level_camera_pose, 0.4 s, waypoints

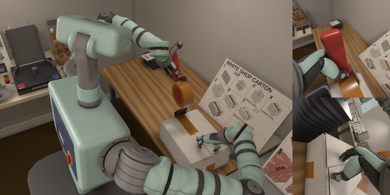R 256 870 724, 8 97 25, -91 -3 41, 48, tips 11 11 104, 18 71 105, 3 72 105. L 137 684 981, 65 75 -13, 38 -47 -80, 16, tips 12 -23 104, 19 -50 105, 1 -51 105. Base. Camera 997, 0 64 77, 100 0 0
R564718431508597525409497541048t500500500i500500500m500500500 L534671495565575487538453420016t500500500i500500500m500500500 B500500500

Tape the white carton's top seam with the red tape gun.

R564718431508597525409497541053t502496500 L526682516578547459524417450000t506463481i497522489m503516492
